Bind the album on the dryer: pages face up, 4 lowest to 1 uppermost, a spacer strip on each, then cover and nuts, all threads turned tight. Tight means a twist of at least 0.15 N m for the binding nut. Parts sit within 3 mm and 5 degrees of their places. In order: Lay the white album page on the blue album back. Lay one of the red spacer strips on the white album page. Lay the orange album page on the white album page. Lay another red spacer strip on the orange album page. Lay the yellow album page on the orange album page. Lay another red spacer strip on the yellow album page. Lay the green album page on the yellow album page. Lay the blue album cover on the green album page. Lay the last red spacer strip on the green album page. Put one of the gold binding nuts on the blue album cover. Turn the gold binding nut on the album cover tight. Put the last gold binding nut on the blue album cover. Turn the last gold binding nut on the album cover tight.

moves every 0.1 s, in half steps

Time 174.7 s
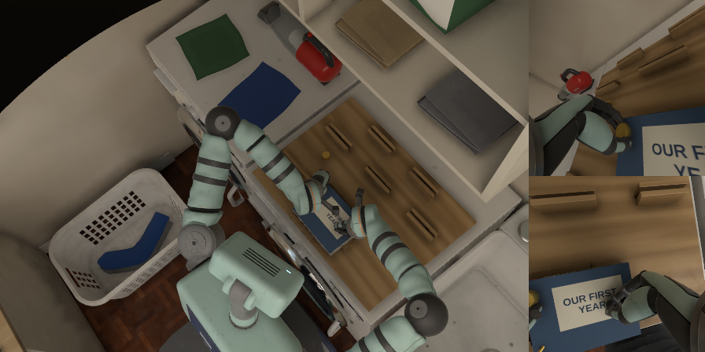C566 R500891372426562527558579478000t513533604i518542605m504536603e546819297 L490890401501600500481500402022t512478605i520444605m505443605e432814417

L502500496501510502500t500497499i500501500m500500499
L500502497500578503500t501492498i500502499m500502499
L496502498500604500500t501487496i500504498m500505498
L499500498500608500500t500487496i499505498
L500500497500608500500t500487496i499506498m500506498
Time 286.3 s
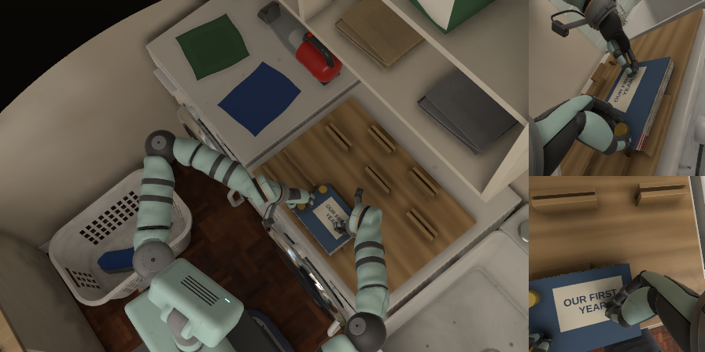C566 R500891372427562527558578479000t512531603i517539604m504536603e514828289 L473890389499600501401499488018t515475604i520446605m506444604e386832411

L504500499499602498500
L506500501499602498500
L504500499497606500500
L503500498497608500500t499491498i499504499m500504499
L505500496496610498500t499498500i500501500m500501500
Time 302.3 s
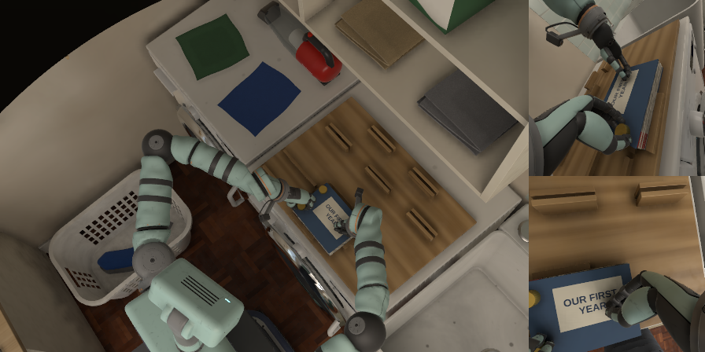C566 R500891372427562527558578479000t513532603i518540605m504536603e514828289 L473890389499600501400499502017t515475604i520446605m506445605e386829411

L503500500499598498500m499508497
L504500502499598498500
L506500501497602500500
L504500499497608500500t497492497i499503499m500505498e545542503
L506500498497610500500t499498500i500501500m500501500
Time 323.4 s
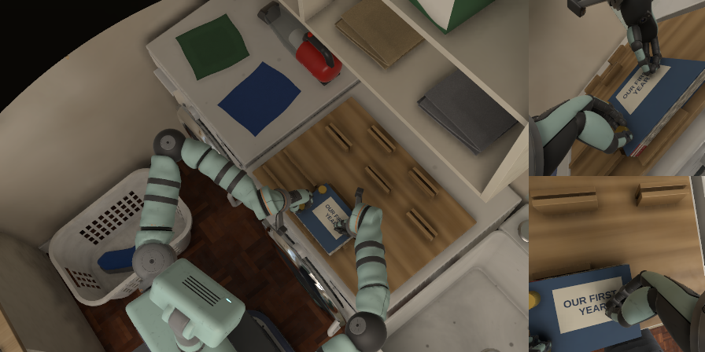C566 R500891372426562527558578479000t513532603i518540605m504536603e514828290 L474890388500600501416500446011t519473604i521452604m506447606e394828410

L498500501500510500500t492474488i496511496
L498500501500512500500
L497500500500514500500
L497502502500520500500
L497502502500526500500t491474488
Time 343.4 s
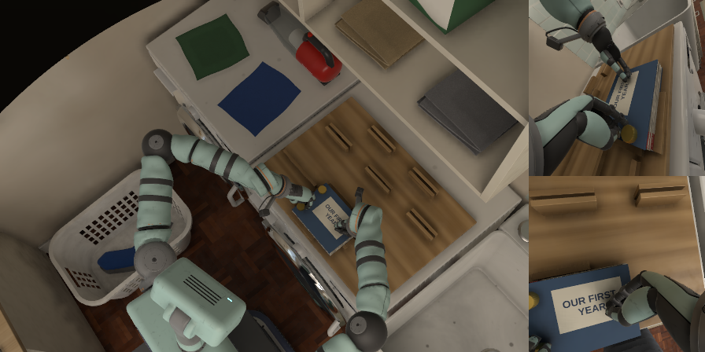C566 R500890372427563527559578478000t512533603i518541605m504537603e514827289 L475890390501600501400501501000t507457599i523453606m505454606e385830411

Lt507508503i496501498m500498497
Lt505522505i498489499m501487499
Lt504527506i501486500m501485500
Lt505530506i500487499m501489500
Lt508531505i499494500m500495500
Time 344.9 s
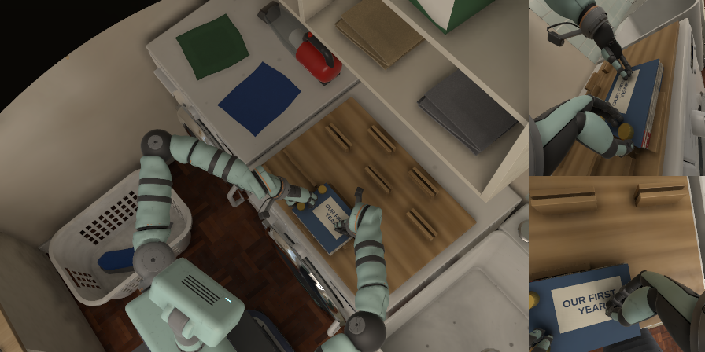C566 R500890372427563527559578478000t512533603i518541605m504537603e514828289 L474890389500600500401500490032t513483604i520439605m505439605e385830411

L498504491500430503500
L501502494501414502500
L502502496500412500500
L503500498502418499500
L500500497503444500500
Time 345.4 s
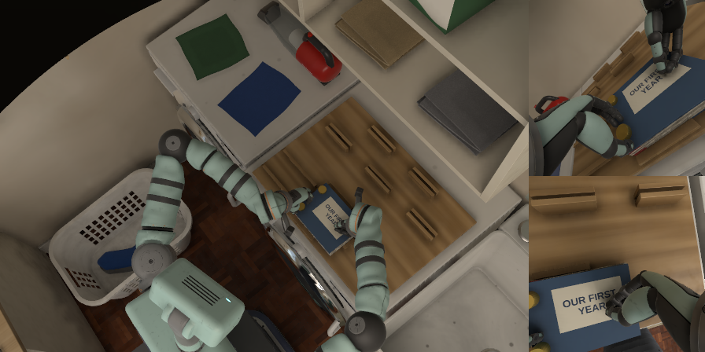C566 R500890372427563527559578478000t512533603i518541605m504537603e514828290 L474890389500600499433500425032t513483604i520439605m505439605e398827409

L500500497501474502500t500498500i500503500m500503500
L500500497500490500500t500496500i500505500m500505500
Li500505500m500505500
Lt500496500i500505500m500505500
Lt500496500i500505500m500505500
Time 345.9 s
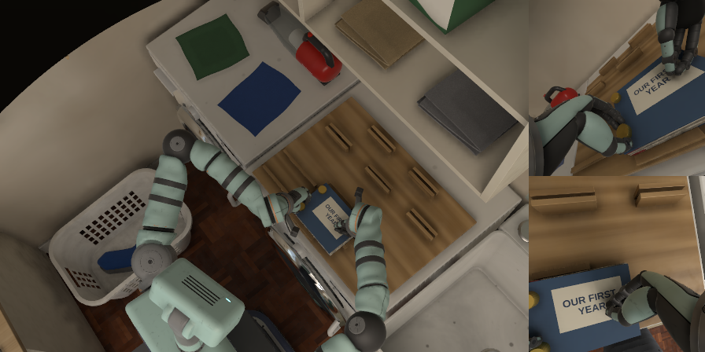C566 R500890372427563527559578478000t512533603i518541605m504537603e514828290 L473890389500600500439500421022t513479604i520445605m505445605e401826408

Lt500501500i500505500m500505500
L502502496m500505500
Lt500492499i500503499m500503499
Lt502479494i499508497m500507496
Rt499503499 Lt503469488i498513495m499512493
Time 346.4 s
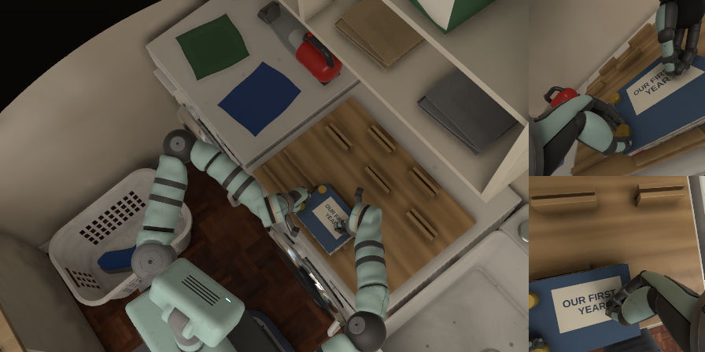C566 R500890372427563527559578478000t512533603i518541605m504537603e514828289 L473890389500600500439500421017t513478604i520448605m505448605e401826408

Lt503468486i497514494m499514493
Li497516494m499515493
hold
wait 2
L500500497500514500500
L500500497500526500500
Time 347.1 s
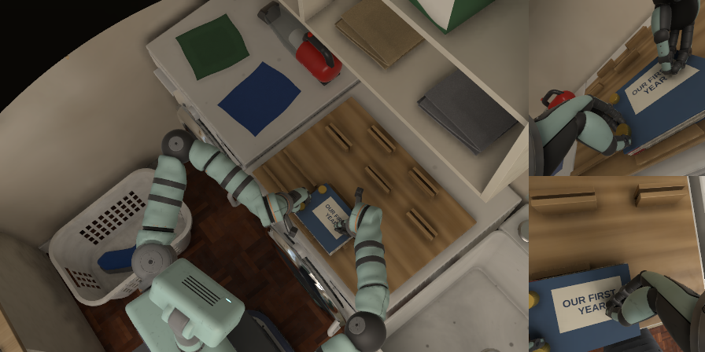C566 R500890372427563527559578478000t512533603i518541605m504537603e514828290 L473890389500600500434500425016t514476604i520448605m504448605e400826408

L500500497498530501500
L501500494498530501500
L501500494500524500500
L501500494500516500500
L502500493500512500500
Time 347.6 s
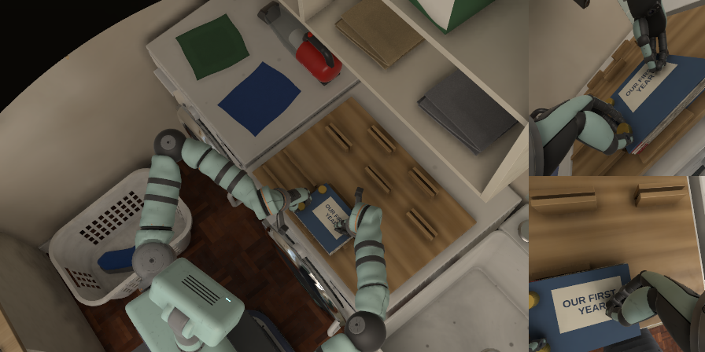C566 R500890372427563527559578478000t512533603i518541605m504537603e514828289 L473890389500600500420500441016t518476604i520447606m504449605e394828410

L502500493500510500500t497470487i497518493
L502500493500510500500
L502500493498514501500t495470487
L501500494498520501500e462502504
L501500494500528500500
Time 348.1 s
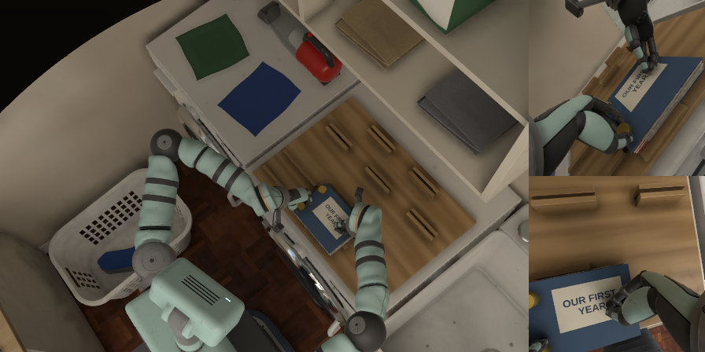C566 R500890372427563527559578478000t512533603i518541605m504537603e514828289 L473890389499600500412499453015t518475604i521447606m503449605e391829410

L501500494500532500500
L501500494497530500500t493471487
L502500493497520500500
L502500493500508500500t491471487i496518492
hold
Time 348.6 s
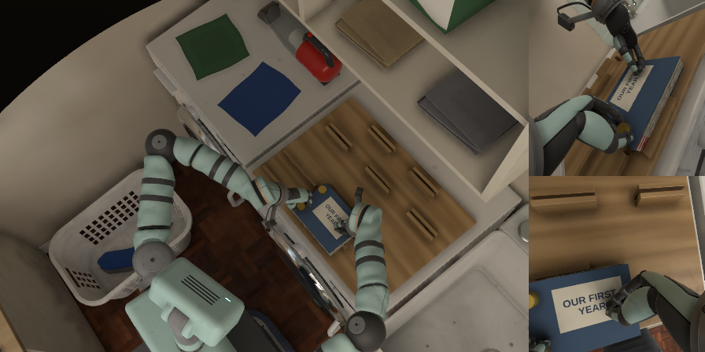C566 R500890372427563527559578478000t512533603i518541605m504537603e514828289 L473890389500600501405500468014t519475604i521447606m503449605e388829411

hold
L500500497500500500500t490471487m502514493
hold
L501500494t489471487
Lt501474489i496520492m500512494
Lt512488495i497515494m499510494
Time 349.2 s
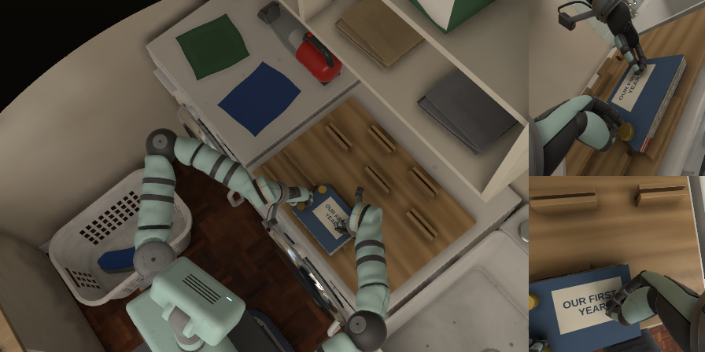C566 R500891373427563527559578478000t512533603i518541605m504537603e514827289 L474890390500600501405500468000t503456597i520450605m506453604e388830411

Lt512490496i497517494m499513494
Lt511490496
Lm497514493
R498496494 Lt508496498i498513495m496510495
R498490494 Lt506512504i500501499m497499499
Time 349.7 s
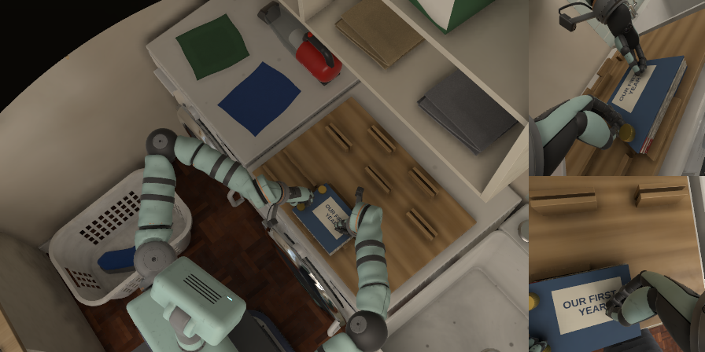C566 R500890373427563527559578478000t512533603i518541605m504538604e514827289 L474890390500600501405501468000t505455597i519450605m507451605e387829411

R499478493503500500500 Lt506527507i501489500m500487501
R501466492506498501500 Lt506531507i501486500m500484501
R507464489510496500500t500499500i500502500m500504501 L496500488t508535507i501486500
R520468487517494499500t500489502i501513502m499514502 L499496488498500501500t510532505i500494500m499494500
R532472485524492501500t500480501i500521501m500524502 L502484496498502501500t507514502m499499500
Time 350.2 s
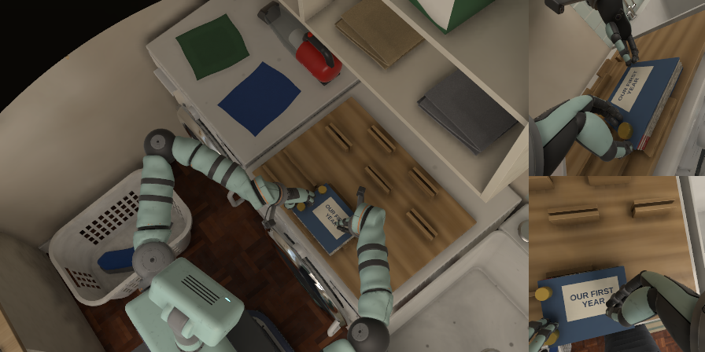C566 R502882371426561530559579486001t512531604i518544606m504545605e516824284 L473889389500600501405500469040t512488604i520435605m506436606e387829410

R537478486530490502500t500480501i500521500m500518500 L501470502t501500501m500499500
R537480486533490500500t500487500i499514499m500513499 L491462515498506501500t499499500i500494500m500494499
R538478483533490500500t500495500 L478460530500512500500
R538478483531490501500 L466462544500518500500m500495500
R536478484532488502500 L459464555500524500500m500498500
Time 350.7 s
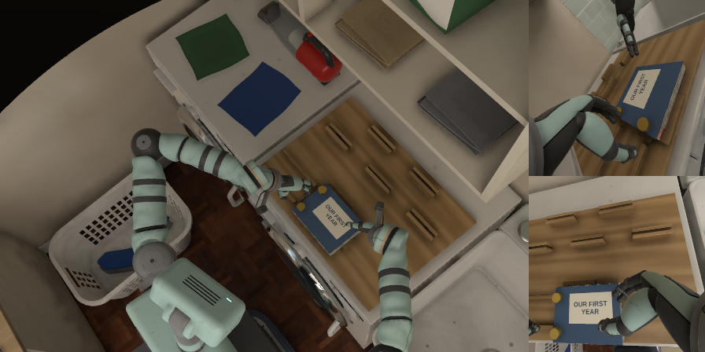C566 R513875369423550539559579515041t512512605i517565606m503565605e524827271 L469879396500600500402500478049t513492604i520430605m505430605e377825409

R537480486534488501500 L457466559500526500500
R537480486533490500500t501501500 L459468561500524500500
R533482487528492501500 L464472554501522502500
R526486487521494501500 L469474542501520502500
R517492489514496502500 L477480529500514500500
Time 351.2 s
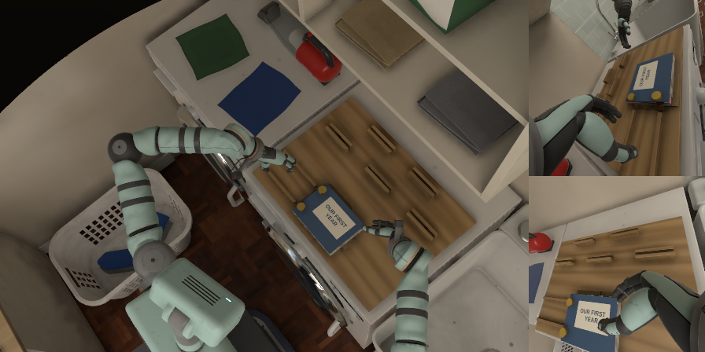C566 R522869366419539544556572541040t513513605i517565606m503566605e528834261 L458870412500600500400500500050t513492604i520430605m505429605e364824406

R506498495 L487486515500508500500
R502500496503498500500 L493494508501506502500
L497496502
hold
hold
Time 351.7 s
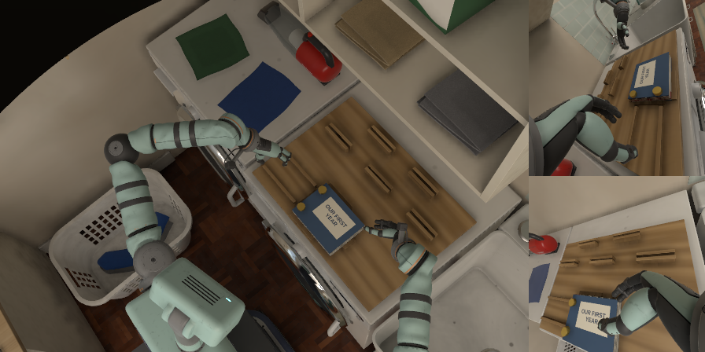C566 R523869366418537543555571544040t513513605i517565606m503566605e529835260 L456868415500600500400500504050t513492604i520430605m505429605e362824406

hold
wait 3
L499500493
hold
hold
hold
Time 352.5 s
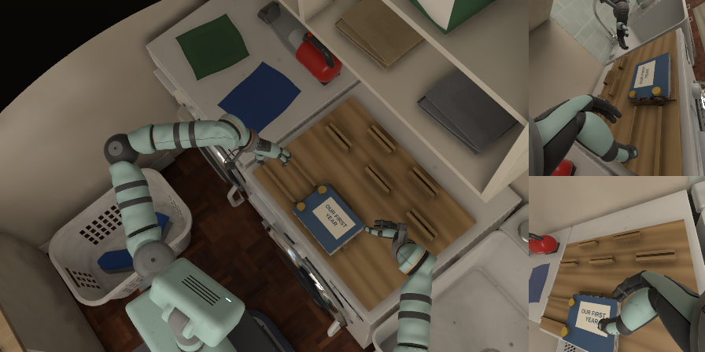C566 R523869366418537543555571544040t513513605i517565606m503566605e529835260 L456868415500600500400500504050t513492604i520430605m505429605e362824406

hold
hold
hold
hold
hold
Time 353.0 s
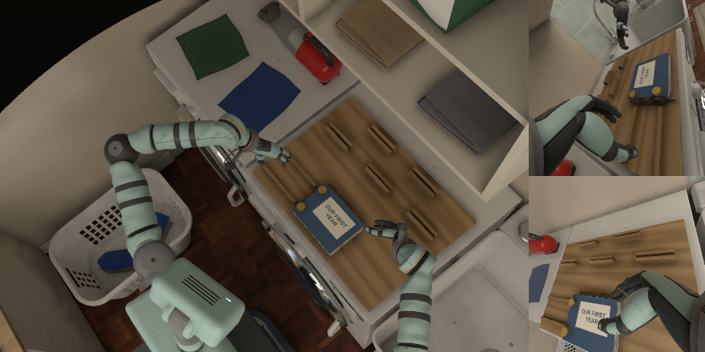C566 R523869366418537543555571544040t513513605i517565606m503566605e529835260 L456868415500600500400500504050t513492604i520430605m505429605e362824406

done
